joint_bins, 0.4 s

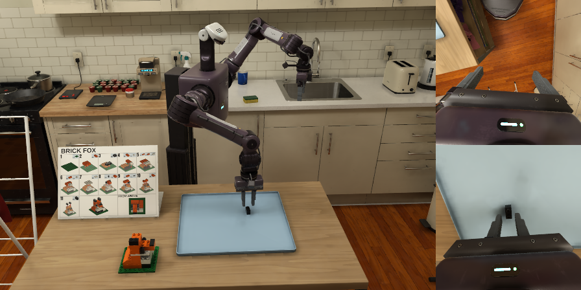R joints -23 109 -1 112 -61 7 3, 370 -435 54, 0 0 -100, -91 -42 0, 28. L joints 148 15 -131 88 -74 55 150, 498 118 354, 0 0 -100, 0 100 0, 110. Torso joints 754. Base. Camera 674 -1755 993, -28 85 -44, 95 30 -2

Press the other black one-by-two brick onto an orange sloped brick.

109 127 135 124 138 123 127 66 128 128 128 128 128 128 128 255 128 128 128 128
